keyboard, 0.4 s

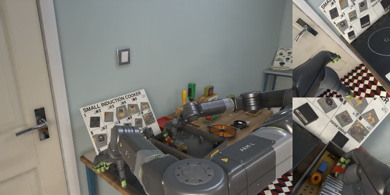R 117 587 1033, -4 100 5, -70 -6 71, 12, tips 15 33 124, 24 60 125, 6 60 124, -10 43 56, -22 41 51. L -121 493 626, 0 100 0, 65 0 -76, 96, tips 15 12 123, 21 -106 124, 4 -106 125, -13 -107 122, -28 -104 102. Base. Camera 627, -1 32 95, 100 2 0

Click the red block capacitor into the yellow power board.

R> f7 w1 x12
